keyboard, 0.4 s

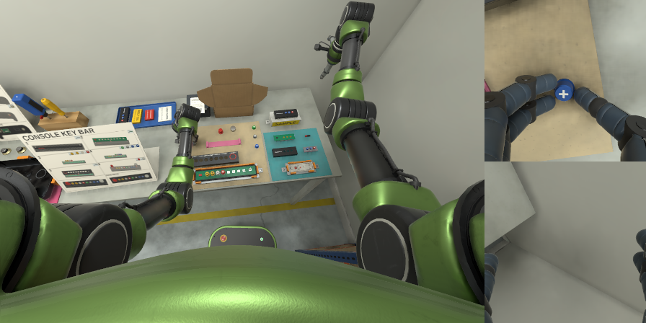R 374 527 754, 14 71 69, 14 -71 69, 126, tips 0 -75 146, 12 74 147, -12 74 147. L -274 814 502, 5 100 -2, -97 5 24, 16, tips 0 17 146, 12 -16 147, -12 -16 147. Camera 835, 0 90 43, 100 0 0

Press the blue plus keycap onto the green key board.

L> f1 x16 thumb 0 -4 -1 index 0 3 -1 middle 0 3 -1
